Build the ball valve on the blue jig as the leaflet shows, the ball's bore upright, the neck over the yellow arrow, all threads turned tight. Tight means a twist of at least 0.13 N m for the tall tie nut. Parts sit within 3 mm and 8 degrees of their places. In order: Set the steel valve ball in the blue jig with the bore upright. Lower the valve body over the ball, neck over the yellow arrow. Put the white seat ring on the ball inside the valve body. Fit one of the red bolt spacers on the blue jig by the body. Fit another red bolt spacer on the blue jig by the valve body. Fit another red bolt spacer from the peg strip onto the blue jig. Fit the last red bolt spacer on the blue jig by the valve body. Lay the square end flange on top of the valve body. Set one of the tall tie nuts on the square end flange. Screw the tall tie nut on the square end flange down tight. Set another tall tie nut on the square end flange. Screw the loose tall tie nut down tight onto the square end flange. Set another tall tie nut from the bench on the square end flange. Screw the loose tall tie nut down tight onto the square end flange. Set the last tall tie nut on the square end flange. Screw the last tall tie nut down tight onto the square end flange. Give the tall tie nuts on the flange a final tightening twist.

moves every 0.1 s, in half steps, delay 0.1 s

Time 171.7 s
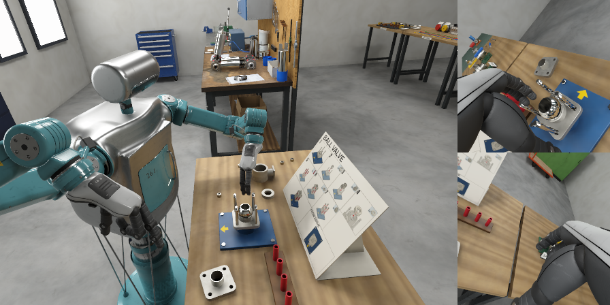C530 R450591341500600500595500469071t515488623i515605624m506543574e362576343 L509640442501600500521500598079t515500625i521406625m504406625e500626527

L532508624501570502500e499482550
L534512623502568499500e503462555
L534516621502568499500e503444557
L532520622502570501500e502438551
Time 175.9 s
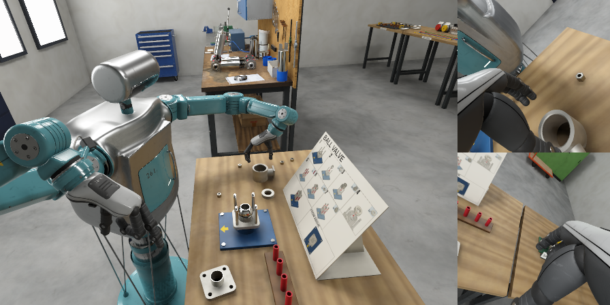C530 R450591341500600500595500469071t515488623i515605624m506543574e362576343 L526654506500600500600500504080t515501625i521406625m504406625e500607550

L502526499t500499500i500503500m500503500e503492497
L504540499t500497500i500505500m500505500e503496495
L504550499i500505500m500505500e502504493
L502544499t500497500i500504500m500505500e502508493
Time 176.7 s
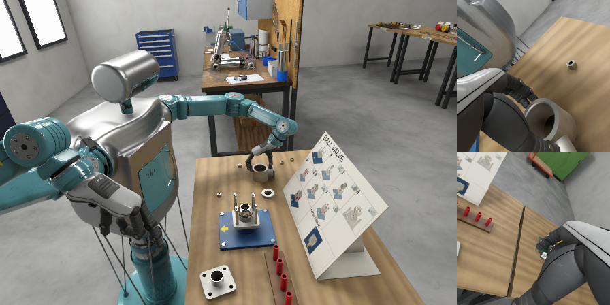C530 R450591341500600500595500469071t515488623i515605624m506543574e362576344 L526666506500600500600500504069t515496625i521412625m504413625e500608548

L500500500502500499500t500490500i500508500m500504499
Lt501478499i499516499m500508499
Lt502469496i499521498m500511498
hold
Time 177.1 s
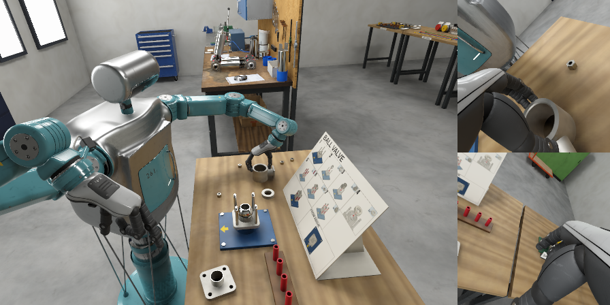C530 R450591341500600500595500469071t515488623i515605624m506543574e362576344 L526666506500600501600500504061t515491625i521415625m504415625e500608548

Lt502469495i499523497m500513498
hold
hold
Lt501470495
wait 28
Lt500470495m502513499
hold
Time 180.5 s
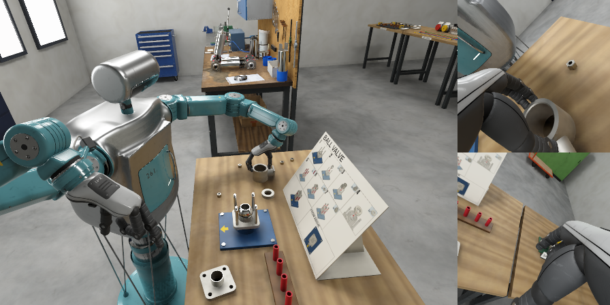C530 R450591341500600500595500469071t515488623i515605624m506543574e362576344 L526666506500600501600500504061t515491625i521415625m503415625e501608548

hold
hold
hold
hold
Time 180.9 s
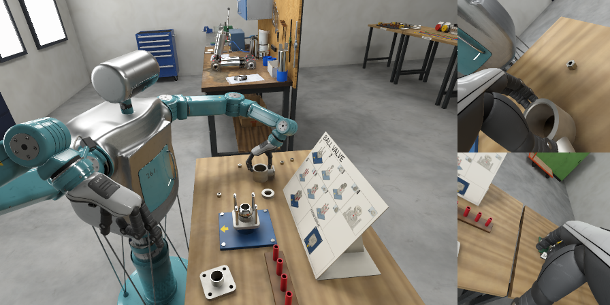C530 R450591341500600500595500469071t515488623i515605624m506543574e362576344 L526666506500600501600500504061t514492625i521416625m505415626e501608548

L502498499500498500500
L501486498500490500500
L498470494499478498500
L496450485499458498500t503469495
L492436471498440499500
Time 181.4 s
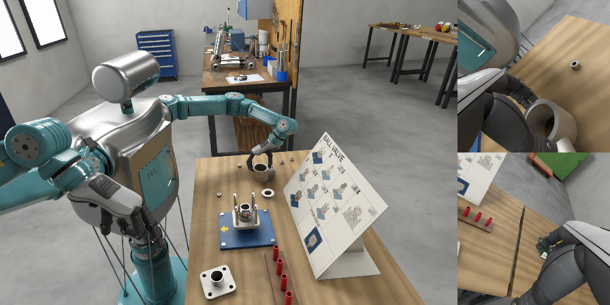C530 R450592341500600500595500469071t515488623i515605624m506543574e362576344 L527664505500600501599500512061t514492625i521416625m505415626e500608550

L488428458500430500500
L486432448500428500500e485474535
L484440442499426498500e483474536
L483448440498426499500e482480534
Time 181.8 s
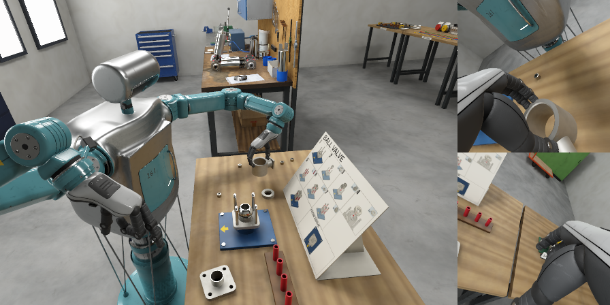C530 R450591341500600500595500469071t515488623i515605624m506543574e362576344 L524651497500600501583499556061t515492625i521416625m505416626e497603557

L482452436498426501500e483480530
L482456434500426500500e487478522
L481460433500426500500e492476515
L481462431498426499500e495470505
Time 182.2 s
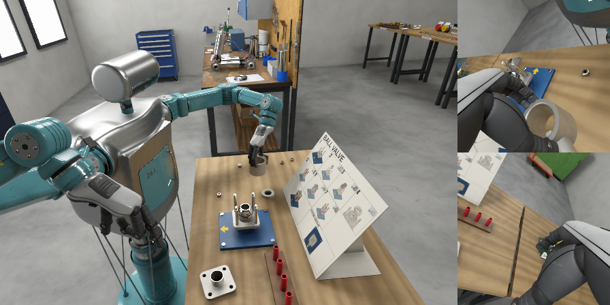C530 R450591341500600500595500469071t515488623i515605624m506543574e362576343 L521643486500600501548499588061t515492625i521416625m505416626e494599562

L483464430499426498500m500512497e501466496
L483464430499426498500e508462483
L480468429500426500500e516458462
L480468429500426500500e521456449
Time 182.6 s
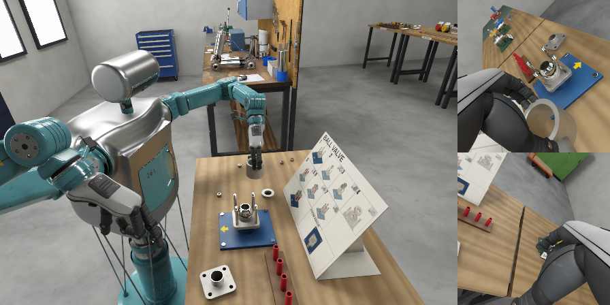C530 R450591341500600500595500469071t515488623i515605624m506543574e362576343 L518637471500600501496499600061t515492625i521416625m504416626e495593561

L480470427499426498500e524452431
L482472426498424499500e525452410
L482474426498424499500e522452392
L482476426498424501500e514452380
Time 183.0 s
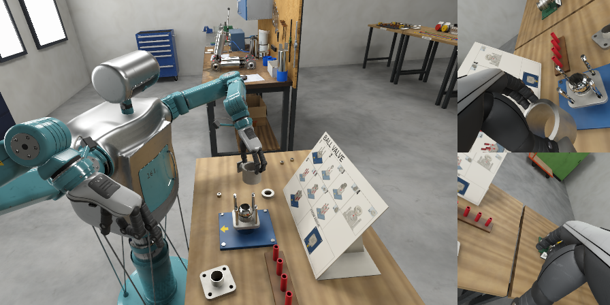C530 R450591341500600500595500469071t515488623i515605624m506543574e362576344 L513631454500600501440499580061t515492625i521416625m504416626e500583547

L480478427498426501500e505458368
L480482427500426500500e492462359
L480490427500428500500e482474360
L481498433500432500500e474488370
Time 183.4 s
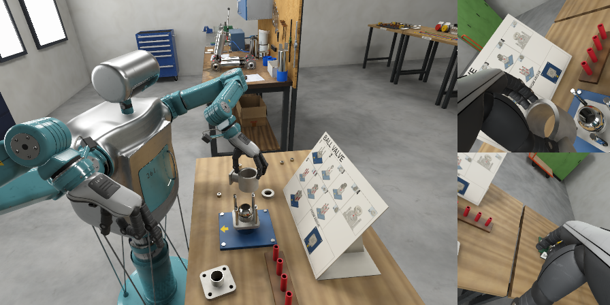C530 R450591341500600500595500469071t515488623i515605624m506543574e362576344 L509628439500600501407500537061t515492625i521416625m504416625e501575520

L487506452499446498500e475498403
L493512473499462498500e483506440
L497506490498480501500e491506469
Le496496493
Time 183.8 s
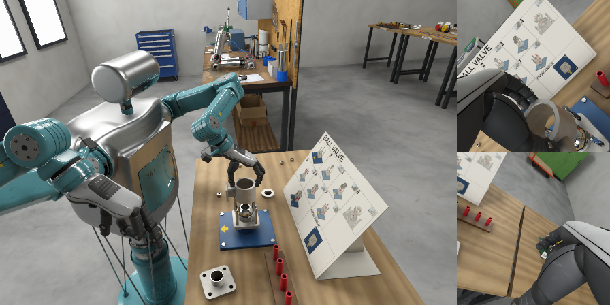C530 R450592341500600500595500469071t515488623i515605624m506543574e362576343 L506630428501600501400501497061t516492625i521416625m504416625e497574498

L498496501
hold
hold
hold
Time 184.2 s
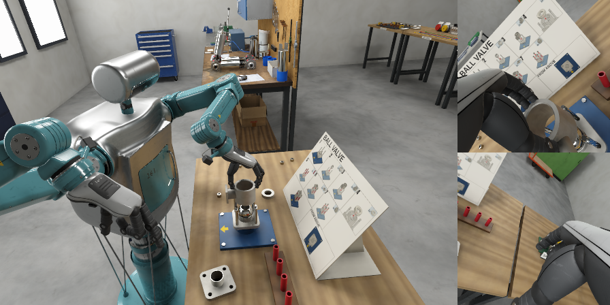C530 R450591341500600500595500469071t515488623i515605624m506543574e362576343 L506630428501600500400501494061t516492625i521416625m504416625e496574497

hold
hold
hold
hold
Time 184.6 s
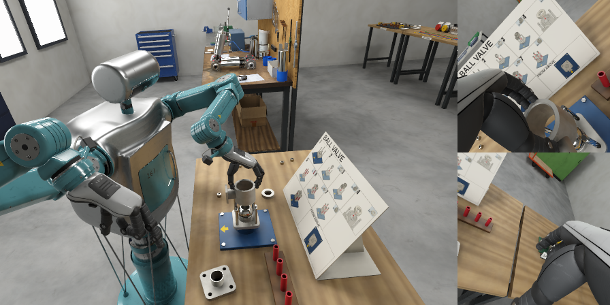C530 R450591341500600500595500469071t515488623i515605624m506543574e362576343 L506630428501600500400501494061t516492625i521416625m504416625e496574497

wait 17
Lt500468495
hold
hold
hold
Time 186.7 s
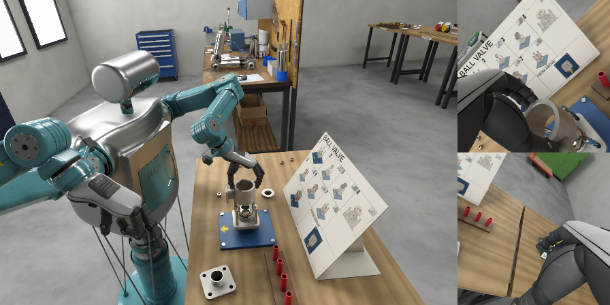C530 R450592341500600500595500469071t515488623i515605624m506543574e362576343 L506630428501600500400501494061t515492625i521416625m504416625e496574497

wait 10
Lt502468495
L500500500501500502500
L499514502
L499530504501498502500
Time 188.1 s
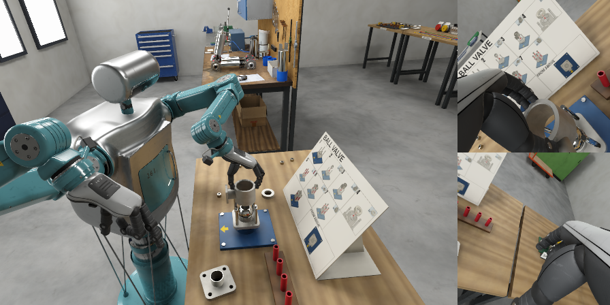C530 R450591341500600500595500469071t515488623i515605624m506543574e362576343 L506631428500600500400500494061t515492625i521416625m504416625e496574497

L499544504
L499548502
L498546501
L498538499
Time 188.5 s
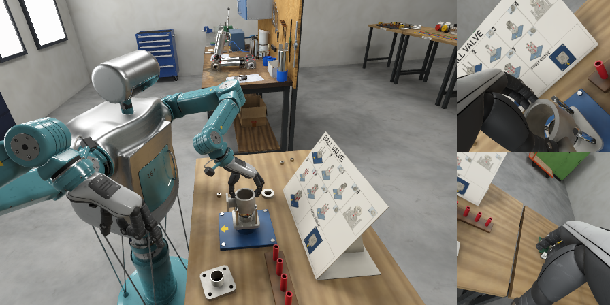C530 R450592341500600500595500469071t515488623i515605624m506543574e362576343 L506640428500600500400500493061t515492625i521416625m504416625e498580497

L498532501
L498526501
L498520501e501510498
L500514500e499502496
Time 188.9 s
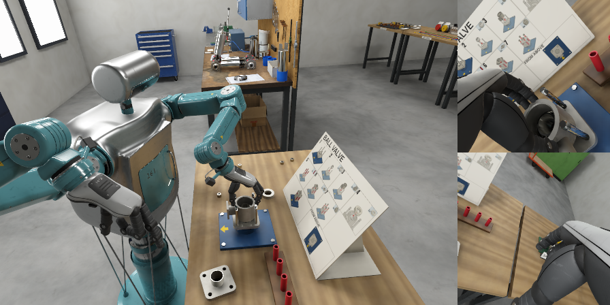C530 R450592341500600500595500469071t515488623i515605624m506543574e362576343 L506648428500600500400500494061t515492625i521416625m504416625e498584496

L500506500
hold
hold
hold
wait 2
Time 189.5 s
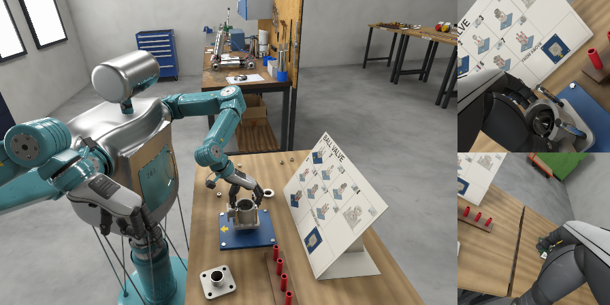C530 R450592341500600500595500469071t515488623i515605624m506543574e362576343 L506651428500600500400500494061t515492625i521416625m504416625e498585495

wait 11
Lt503468495
hold
hold
hold
hold
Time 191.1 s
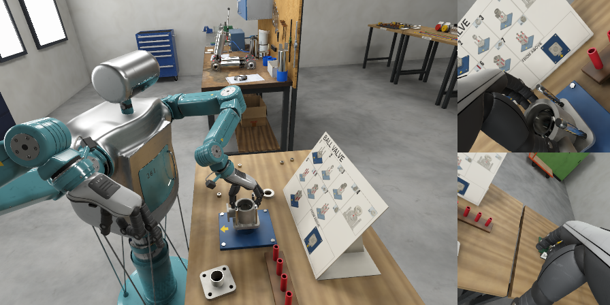C530 R450592341500600500595500469071t515488623i515605624m506543574e362576343 L506651428500600500400500494061t516492625i521416625m504416625e498585495

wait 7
Lt501468495
hold
Lt500469495i499520497m501511498
L498500501t500485499i499510499m500505499
Lt501500500i500499500m499500500
Lt500501500m500499500
Lt500502500i500499500m500499500
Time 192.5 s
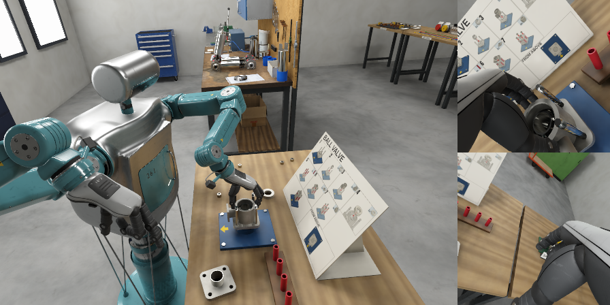C530 R450591341500600500595500469071t515488623i515605624m506543574e362576343 L506651428500600500400500494063t516493625i521415625m504415625e498585495

Lt500502500i500499500m501498500
Lt500503500i500498500m500497500
Lt499505500i500494500m500493500
Lt499503500i500493500m500495500
Li500496500
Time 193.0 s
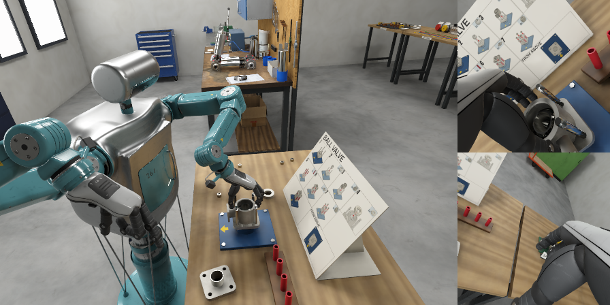C530 R450591341500600500595500469071t515488623i515605624m506543574e362576343 L506651428499600500400499494074t516498625i522409625m504409626e498585495

Li499500500
L500486500i500501500
L500464500t500502500
L503446503t500498500i500505500m500505500
